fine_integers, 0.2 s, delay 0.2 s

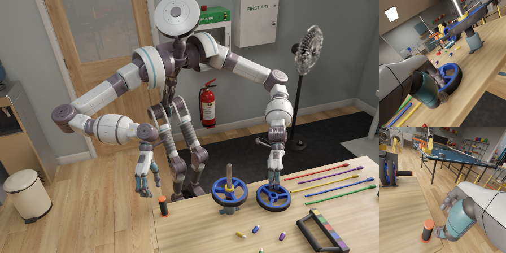R 594 -479 916, 32 6 -94, 48 -87 11, 51, tips 21 22 153, 30 94 154, 5 94 154. L 813 50 786, 23 -22 -95, -67 67 -32, 12, tips 22 -42 152, 30 -73 154, 6 -76 154. Base. Camera 1427 -756 1774, -72 43 -54, 55 83 -8
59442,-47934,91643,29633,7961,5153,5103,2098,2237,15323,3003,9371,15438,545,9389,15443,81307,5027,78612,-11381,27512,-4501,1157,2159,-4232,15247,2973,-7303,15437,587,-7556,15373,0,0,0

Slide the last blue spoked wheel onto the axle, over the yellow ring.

59451,-47946,91627,29633,7961,5154,5134,2114,2206,15324,2999,9379,15435,549,9397,15438,81294,4745,83905,-11369,27506,-4523,0,2561,-7277,13959,2873,-5103,14537,587,-6456,14973,9,9,-2
